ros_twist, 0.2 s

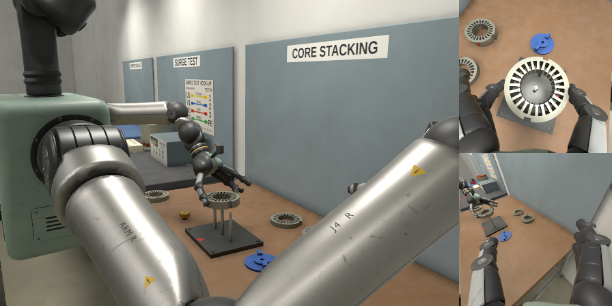R 527 -444 301, 61 72 -33, 75 -66 -4, 126, tips 0 -75 145, 23 74 147, 0 74 147, -23 74 147. L 521 130 135, 10 -65 -75, -99 -15 0, 99, tips 0 62 145, 23 -101 130, 0 -55 147, -23 -102 130. Base. Camera -36 -800 499, 52 83 -21, 85 -53 -1

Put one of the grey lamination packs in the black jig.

right_twist: {linear: {x: 0.000, y: 0.000, z: 0.000}, angular: {x: 0.00, y: 0.00, z: 0.00}}
right_gripper: {position: 0.126}
right_thumb: {thumb_x: 0.000, thumb_y: 0.000, thumb_z: 0.000}
right_index: {index_x: 0.000, index_y: 0.000, index_z: 0.000}
right_middle: {middle_x: 0.000, middle_y: 0.000, middle_z: 0.000}
right_ring: {ring_x: 0.000, ring_y: 0.000, ring_z: 0.000}
left_twist: {linear: {x: 0.001, y: -0.002, z: -0.034}, angular: {x: 0.00, y: 0.00, z: 0.00}}
left_gripper: {position: 0.084}
left_thumb: {thumb_x: 0.000, thumb_y: 0.000, thumb_z: 0.000}
left_index: {index_x: 0.000, index_y: 0.000, index_z: 0.000}
left_middle: {middle_x: 0.000, middle_y: 0.000, middle_z: 0.000}
left_ring: {ring_x: 0.000, ring_y: 0.000, ring_z: 0.000}
cmd_vel: {linear: {x: 0.000, y: 0.000}, angular: {z: 0.00}}
